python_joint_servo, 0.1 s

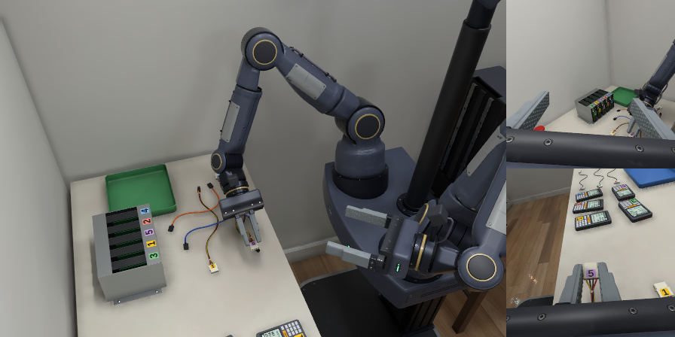R joints 6 48 -2 109 59 52 38, 420 -31 865, -5 88 -47, 99 -1 -11, 20. L joints 45 -24 -2 133 74 81 44, 332 230 1182, 73 -68 -7, -67 -71 -23, 110. Torso joints 495. Camera 648 693 1845, -22 -69 -69, -95 30 0
right.servo_j([0.112, 0.838, -0.029, 1.904, 1.027, 0.902, 0.657])
right.gripper.move(0.020)
left.servo_j([0.784, -0.414, -0.029, 2.326, 1.294, 1.407, 0.765])
left.gripper.move(0.110)
torso.move(0.495)

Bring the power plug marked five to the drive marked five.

right.servo_j([0.149, 0.828, -0.032, 1.901, 1.096, 0.924, 0.742])
right.gripper.move(0.010)
